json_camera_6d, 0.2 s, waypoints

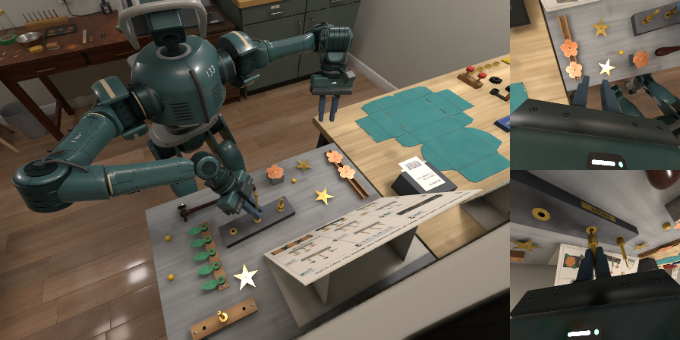R 7 117 691, 61 62 50, 31 -76 57, 7. L 219 -162 749, 2 85 53, -100 0 3, 22. Base. Camera 694, -2 -61 -79
{"right": {"position": [0.007, 0.117, 0.691], "rotation": [-0.729, 0.195, 0.656, 0.308, -0.762, 0.570], "gripper": 0.007}, "left": {"position": [0.219, -0.162, 0.749], "rotation": [-0.025, 0.527, -0.849, -1.000, 0.002, 0.030], "gripper": 0.022}, "base": [0.000, 0.000, 0.000]}

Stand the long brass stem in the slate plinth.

{"right": {"position": [0.007, 0.120, 0.694], "rotation": [-0.729, 0.195, 0.656, 0.308, -0.762, 0.569], "gripper": 0.000}, "left": {"position": [0.219, -0.162, 0.749], "rotation": [-0.025, 0.527, -0.849, -1.000, 0.002, 0.030], "gripper": 0.022}, "base": [0.000, 0.000, 0.000]}
